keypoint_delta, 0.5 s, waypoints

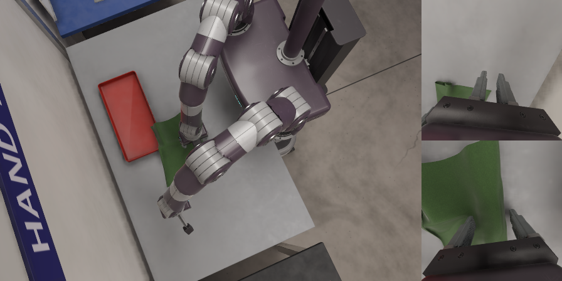R -80 1439 325, 0 100 0, 92 0 39, 76. L -133 1380 66, 0 100 1, -92 1 -39, 24. Base. Camera 1462, -1 98 22, 100 1 0

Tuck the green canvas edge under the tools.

R500507501500500499500501499 L500500500500500500500500500 B500500500
